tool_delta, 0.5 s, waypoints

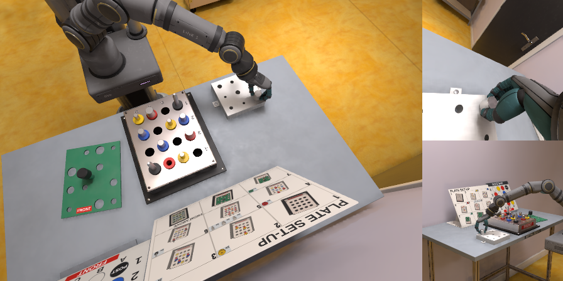R 154 620 422, 0 100 1, 94 1 -33, 20, tips 13 23 105, 18 55 105, 3 55 105. Base. Camera 660, -1 93 37, 100 1 0

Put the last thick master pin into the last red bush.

R454475438500500510485t501510497i499493498m500497499 B500500500
